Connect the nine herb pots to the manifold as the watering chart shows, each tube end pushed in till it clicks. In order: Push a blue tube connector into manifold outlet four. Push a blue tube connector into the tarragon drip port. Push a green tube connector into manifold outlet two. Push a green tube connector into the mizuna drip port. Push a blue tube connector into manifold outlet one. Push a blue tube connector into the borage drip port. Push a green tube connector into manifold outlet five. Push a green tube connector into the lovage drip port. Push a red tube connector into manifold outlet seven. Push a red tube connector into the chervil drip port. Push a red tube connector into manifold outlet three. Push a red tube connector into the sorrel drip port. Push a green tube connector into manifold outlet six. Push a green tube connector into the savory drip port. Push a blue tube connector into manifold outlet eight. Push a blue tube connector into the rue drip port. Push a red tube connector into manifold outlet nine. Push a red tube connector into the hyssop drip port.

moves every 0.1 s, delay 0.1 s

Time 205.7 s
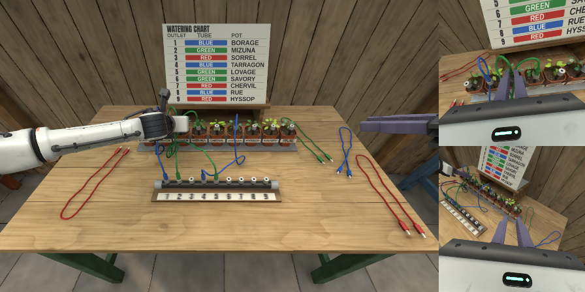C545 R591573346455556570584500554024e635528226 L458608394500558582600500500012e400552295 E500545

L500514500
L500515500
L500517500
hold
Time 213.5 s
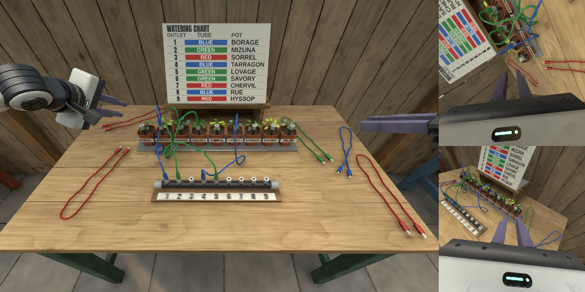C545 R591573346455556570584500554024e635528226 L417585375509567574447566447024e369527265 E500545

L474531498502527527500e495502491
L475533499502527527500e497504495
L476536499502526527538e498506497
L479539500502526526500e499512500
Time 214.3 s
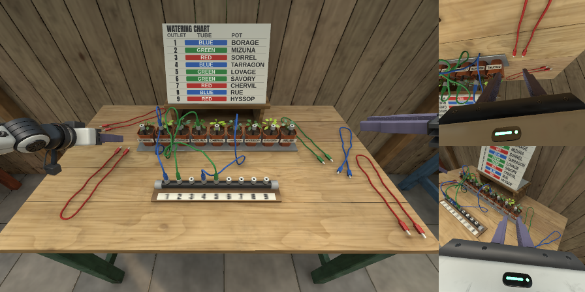C545 R591573346455556570584500554024e635528226 L399619376513570570401505514062e370535267 E500545

L497531504501505505500
L499519503
L500510502
hold
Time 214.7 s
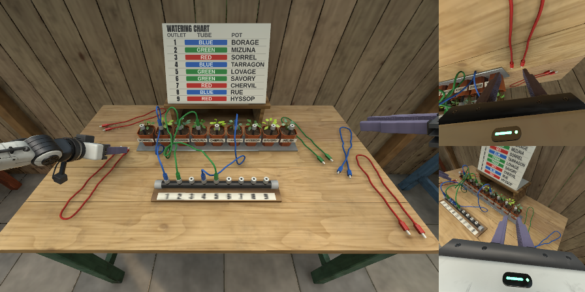C545 R591573346455556570584500554024e635528226 L398629377513570570402500518062e372540270 E500545

L499501500
hold
hold
hold
Le502495504
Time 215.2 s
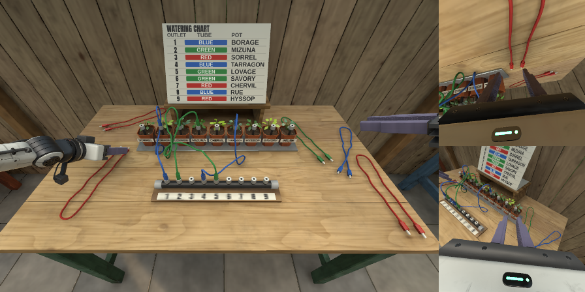C545 R591573346455556570584500554024e635528226 L398629377513570570402500518062e372540270 E500545

Le504489507
Re500499499 Le505488508
Le506489506
L500500500e505491506
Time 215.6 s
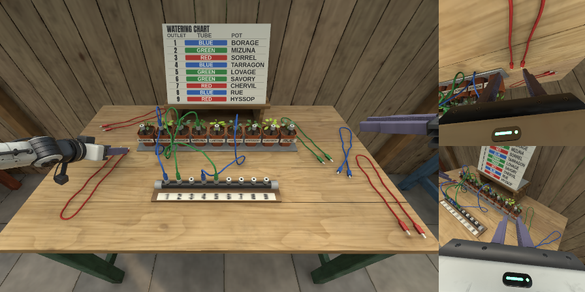C545 R591573346455556570584500554024e635528226 L398630377513570570402500518062e374536273 E500545

Le505490506
Le505492506
hold
Le503496504
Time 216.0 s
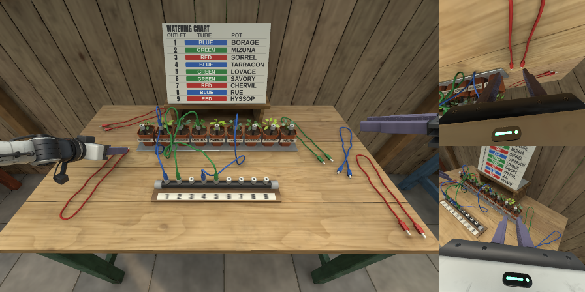C545 R591573346455556570584500554024e635528226 L398629378513570570402500518062e376532275 E500545

Le504494505
L500500501500500500465
L502504507500502500500
L502508515500505500500
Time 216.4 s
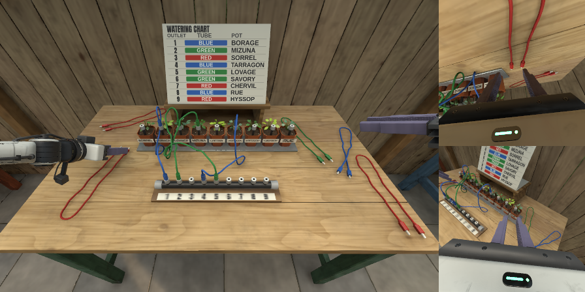C545 R591573346455556570584500554024e635528226 L398630380515570570402500520051e378532278 E500545

L502513518500506500500
L502516517500505500500
L502516512500503500500
L501515508
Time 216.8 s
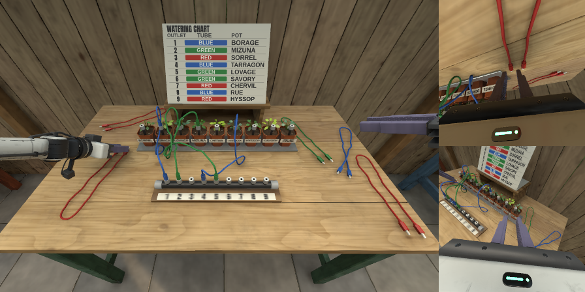C545 R591573346455556570584500554024e635528226 L399636386519571568404500527027e384537285 E500545

L500513504
L500510501
L499505500
L499502500501500500473
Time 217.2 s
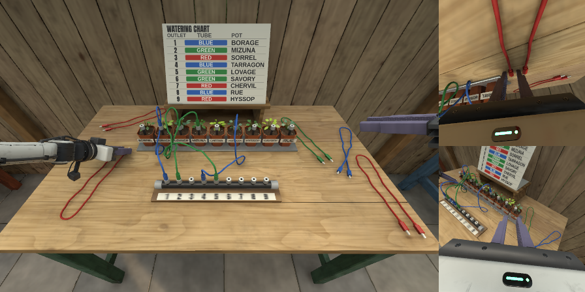C545 R591573346455556570584500554024e635528226 L399641387519570568404500527026e385542286 E500545

hold
hold
hold
L500501500
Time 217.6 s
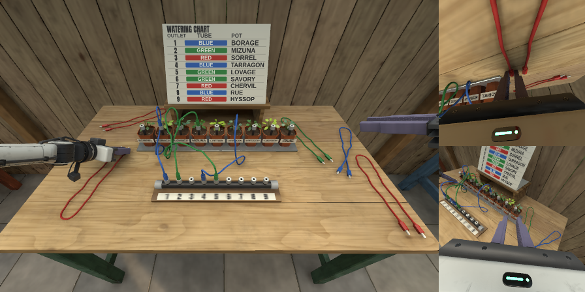C545 R591573346455556570584500554024e635528226 L399640387519570569404500527013e385543285 E500545

L500494500
L500485500
L500477500501504503500
L500474498501508507500
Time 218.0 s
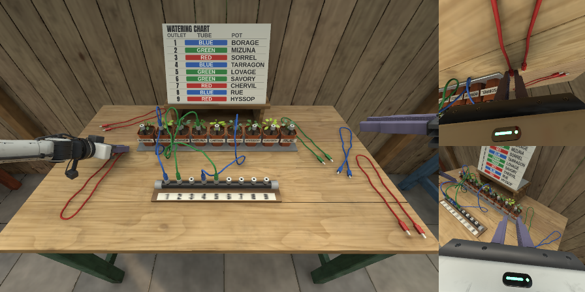C545 R591573346455556570584500554024e635528226 L399635387520570569404498529013e384537285 E500545

L500474498502509508500
L501474497502511510500
L502474494503515513500
L502472492504518515500
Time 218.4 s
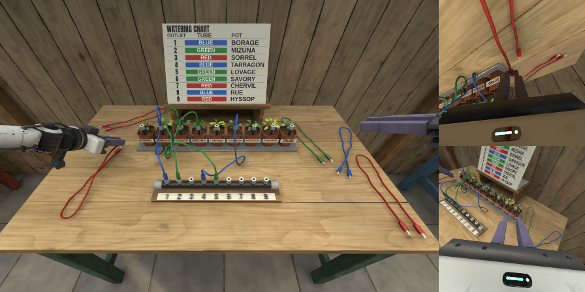C545 R591573346455556570584500554024e635528226 L400622384521570568415479548013e381528281 E500545

L502472490505521518500
L504470488507525521500
L505470486508528523500e484490476
L507472483508529524500e482497473
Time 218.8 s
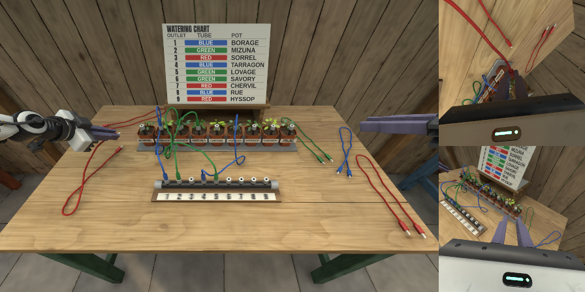C545 R591573346455556570584500554024e635528226 L401610380523570567444453568013e375522272 E500545

L508475482508529525500e481505471
L510479482509529525500e482512472
L513483480509529525500e484517474
L516487479509529524500e486519475
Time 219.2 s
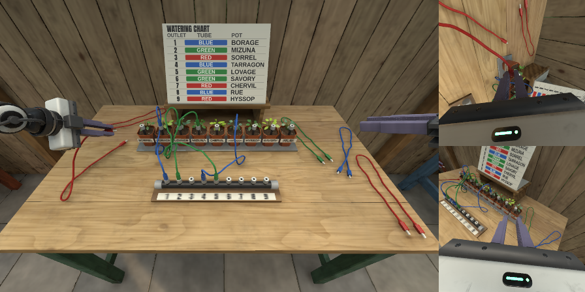C545 R591573346455556570584500554024e635528226 L406601371526571566498432573013e367526260 E500545

L517489479510530524500e489517478
L518492478510530524500e492512482
L519494478510529524500e495505486
L520497478510529523500e496501488
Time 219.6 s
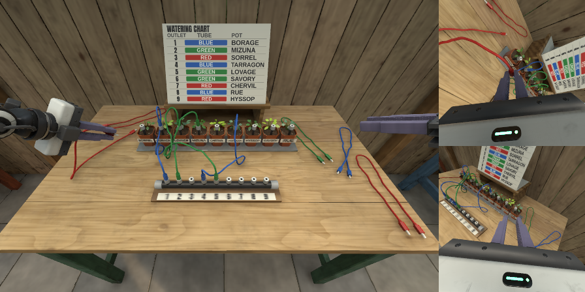C545 R591573346455556570584500554024e635528226 L413597362529571565553432551013e364531252 E500545

L522498478511529523500
L523499478511529523500
L524500479511529523500
L527500480511529523500
